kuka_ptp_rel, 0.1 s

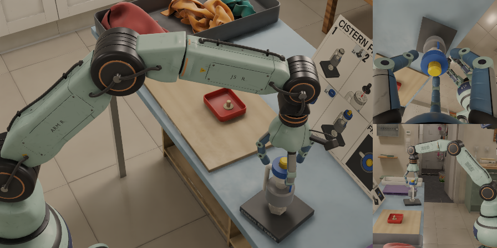R joints 24 28 66 5 76 149, 524 -222 177, 0 1 -100, -99 -11 0, 69, tips 0 -43 146, 39 18 146, -35 24 147. Torso joints 160. Base. Camera -9 -906 1131, 28 66 -70, 92 -40 -1

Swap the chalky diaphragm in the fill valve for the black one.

PTP_REL {A1 0.00, A2 -0.62, A3 -0.67, A4 -0.28, A5 1.00, A6 -0.26}
GRIP(111.0)
SET_middle({middle_x 1.7, middle_y -1.1, middle_z 0.8})
